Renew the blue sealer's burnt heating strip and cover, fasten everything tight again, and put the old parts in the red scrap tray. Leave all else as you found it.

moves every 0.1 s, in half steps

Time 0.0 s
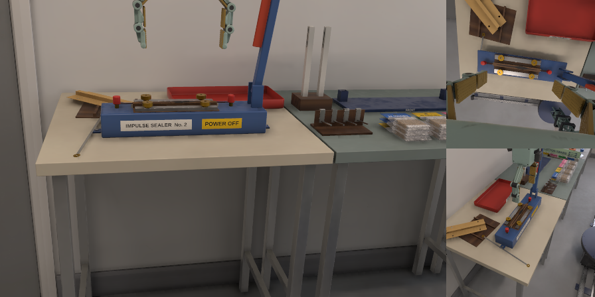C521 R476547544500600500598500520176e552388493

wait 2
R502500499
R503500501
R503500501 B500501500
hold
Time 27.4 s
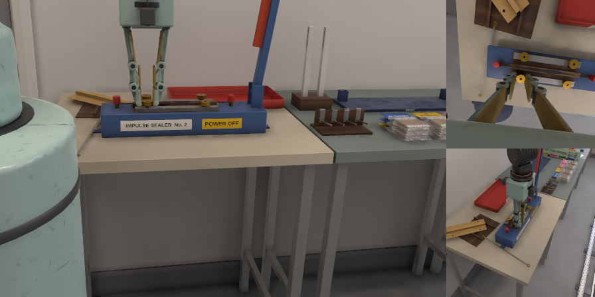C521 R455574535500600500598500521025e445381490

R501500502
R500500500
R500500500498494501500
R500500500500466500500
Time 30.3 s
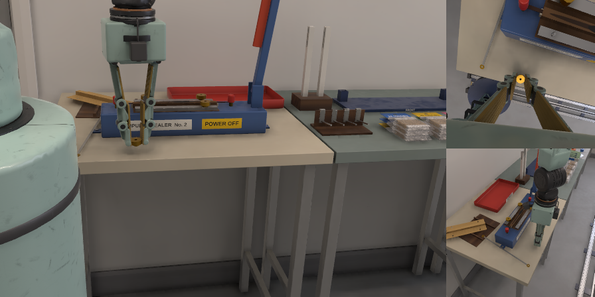C521 R453589504500600500595500531023e450385493

R498534496498510501513
R499516498
hold
hold
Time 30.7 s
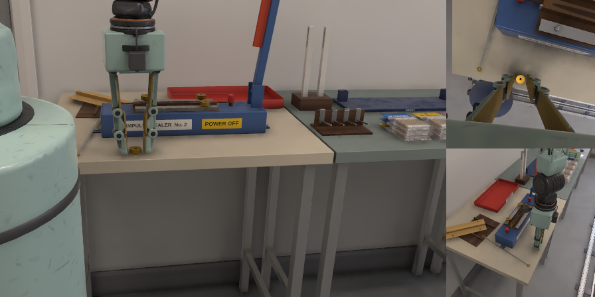C521 R453592503500600500596500529036e451390497

hold
hold
R500482500
R500464504500502500506
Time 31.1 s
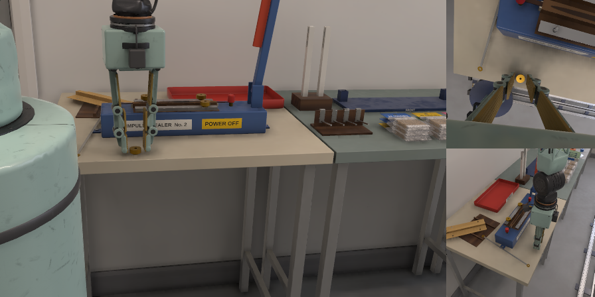C521 R453590504500600500596500529036e451388496

R500450518500512500500
R501448533500524500500
R500444549500538500500
R500442567500552500500
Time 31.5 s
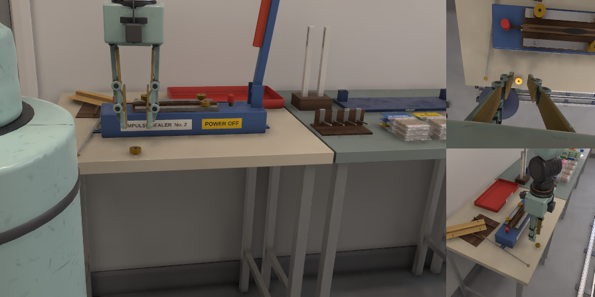C521 R453578511500600500600500508042e448379488

R498450581500564500500
R501460591500570500500
R500470596500574500500
R500478600501576502500
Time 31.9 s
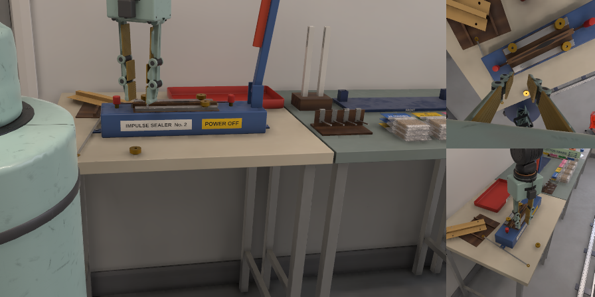C521 R452569531500600499590499456042e443376486

R500482598503574501500
R500486589503568501500
R499490574504556498500
R501494551504538498500
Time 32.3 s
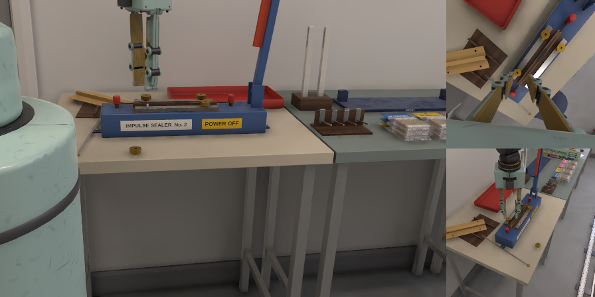C521 R452566548500600498561499421042e441380490

R500498527504520500500
R500500509504508500500
hold
R500500500
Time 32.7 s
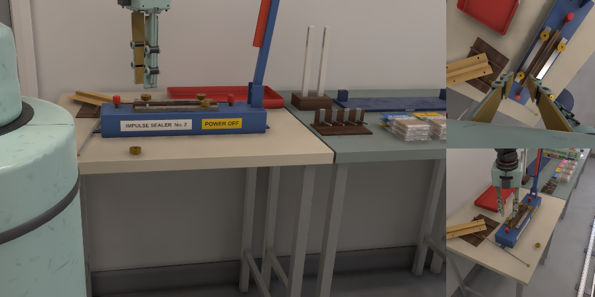C521 R452566551500600500556500417042e441381491

hold
R500500500
hold
hold
R500520500
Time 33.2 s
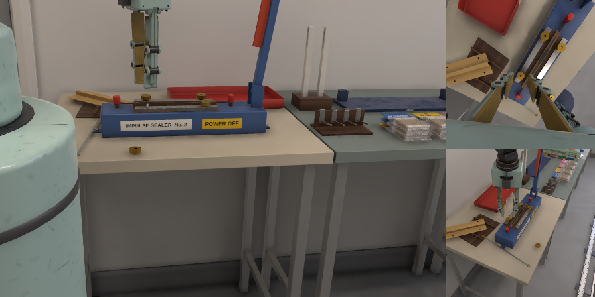C521 R452566551500600500556500417042e441380491

R500538500
R500544500
R500532500500500500470
R500516500
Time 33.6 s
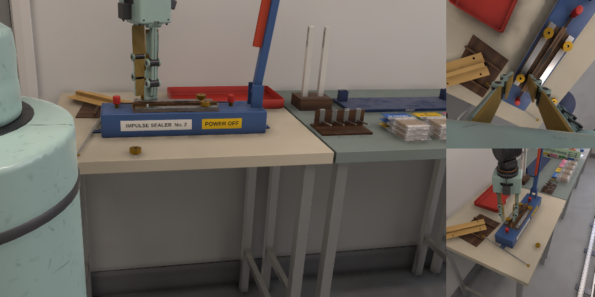C521 R452574551500600500556500417042e442386496

R500506500
hold
hold
hold
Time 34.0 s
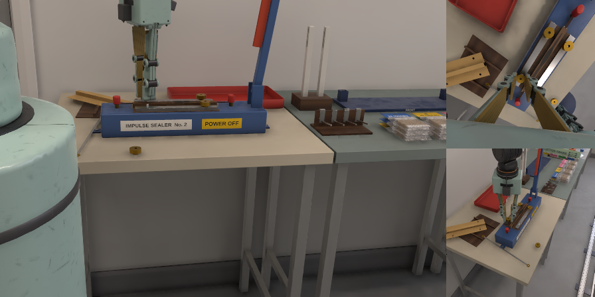C521 R452575551500600500556500417023e442386496

hold
R500500500500468500500
R500500500500434500500
R500500500500420500500
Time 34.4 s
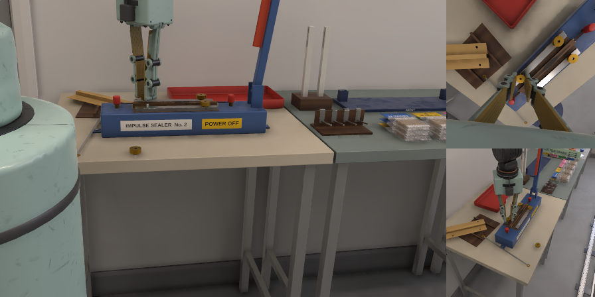C521 R452575551500600500579500439023e442386496

R500500500500422500500
R500500500500422500500
R500500500500422500500
R500500500500422500500
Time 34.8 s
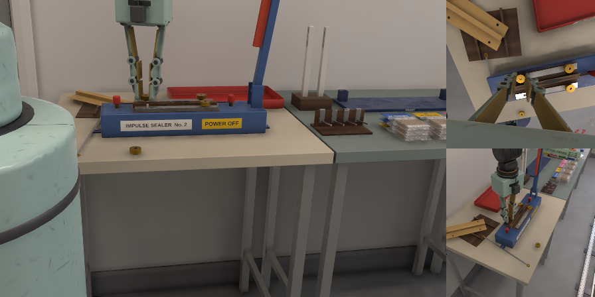C521 R452575551500600500599500485023e442386496

R500500500500426500510
R500500500500452500504
hold
R503500501
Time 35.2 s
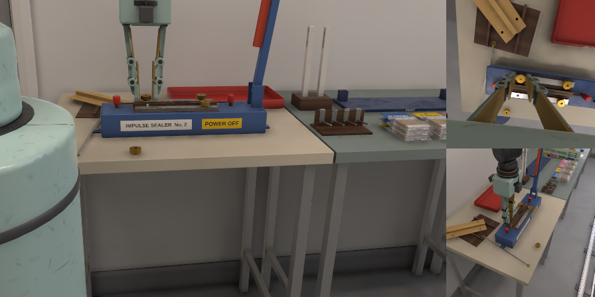C521 R452575551500600500598500521031e442386496

R508500498
R512500479
R510500462
R502500468
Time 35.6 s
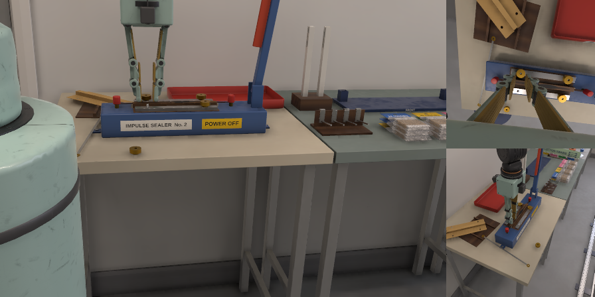C521 R454575546500600501598500520027e443385494

R488500490
R479500539
R481500574
R493500566
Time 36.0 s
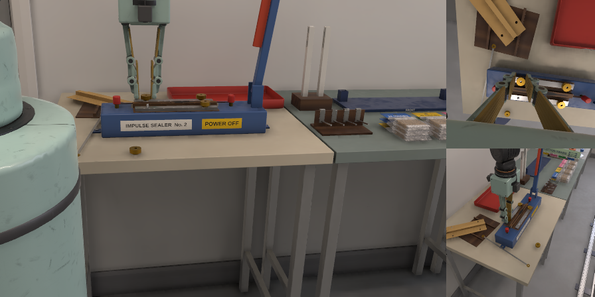C521 R451574555500600500598500520027e441386497

R511500522
R522500463
R519500426
R507500434
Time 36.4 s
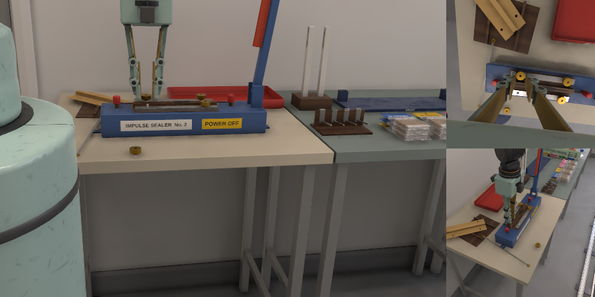C521 R453574549500600500598500520027e443385495

R488500477
R479500539
R482500576
R493500566
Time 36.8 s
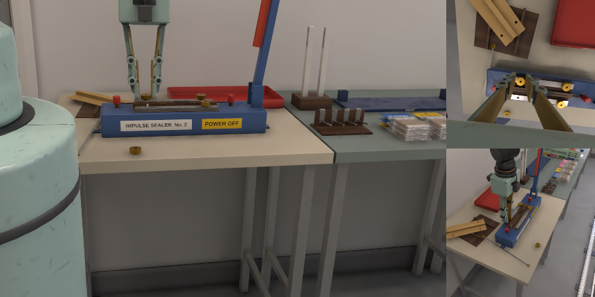C521 R451574555500600500598500520027e441386496

R509500522
R522500463
R519500426
R507500434
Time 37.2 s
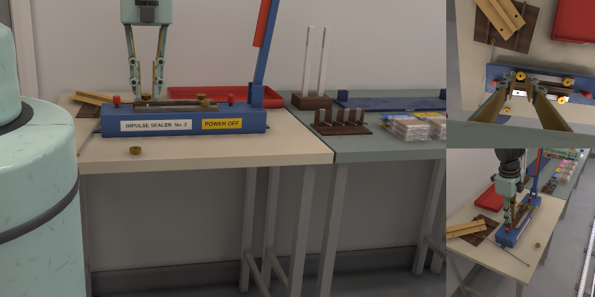C521 R453574546500600500598500520027e443385495

R490500476
R479502539
R479500575
R493500566
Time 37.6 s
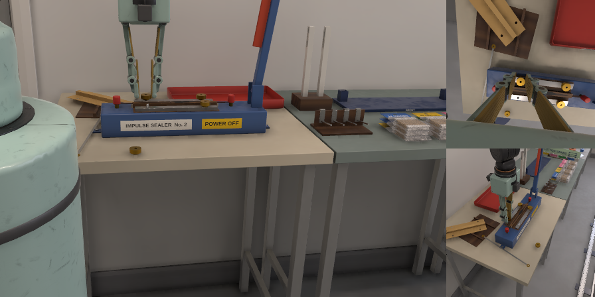C521 R451574555501600500598500520027e441386496

R511500522
R522500463
R519500426
R507500434
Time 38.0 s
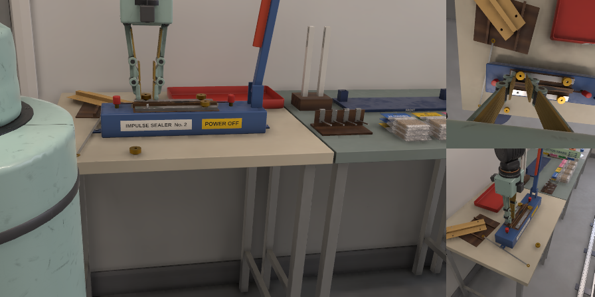C521 R453574549500600500598500520028e443385495

R488500477
R478500537
R481500574
R493500568
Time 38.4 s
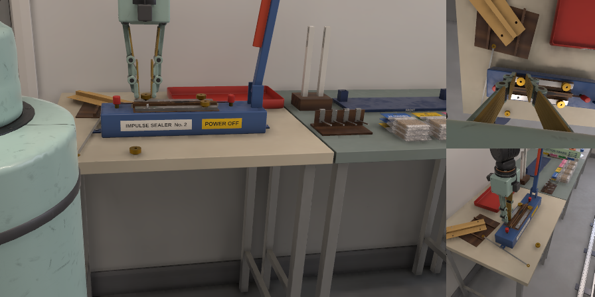C521 R451574555501600499598499520028e441386496

R510500524
R520500468
R517500436
R505500442
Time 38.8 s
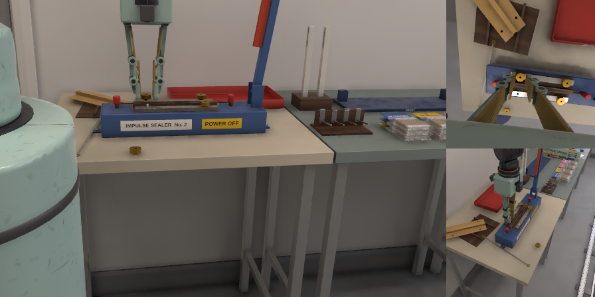C521 R453574550500600500598500520028e443385495

R490500476
R485500510
R492500529
R495500527
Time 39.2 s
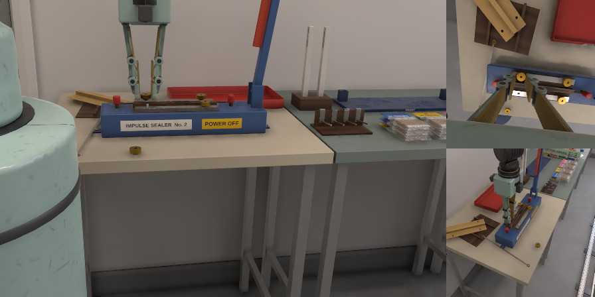C521 R452574549500600500598500520027e442385495

R502500513498500501485
hold
R500500500501498502500
R499500498
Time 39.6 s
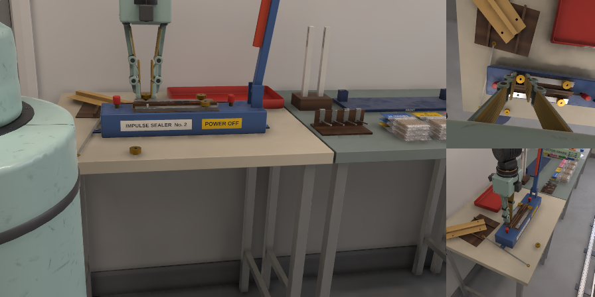C521 R452574551500600500598500521023e442386496

R500500500500494500500
R500500500500466500500
R500500500500434500500
R500500500500420500500
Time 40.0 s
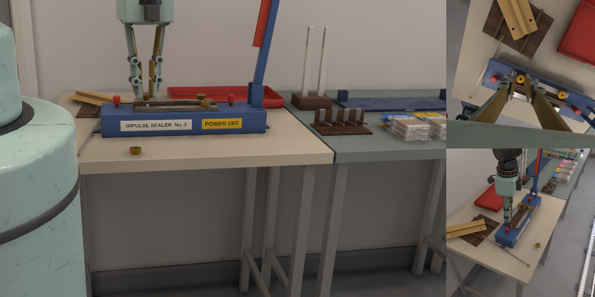C521 R452574551500600500586500551023e442386496

R500500500500418500500
R500500500500418500500
R500500500500416500500
R500500500500416500500
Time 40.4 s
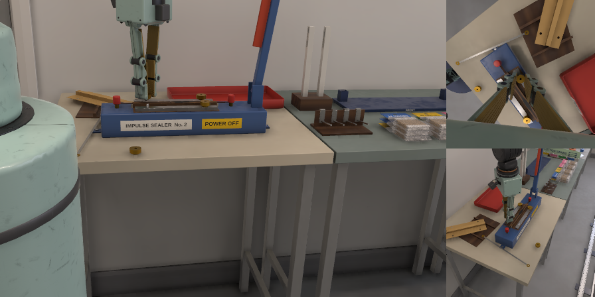C521 R452574551500600500540500592023e442386496

R500500500500418500500
R500498500500428500500
R500494500500458500500
R500492500
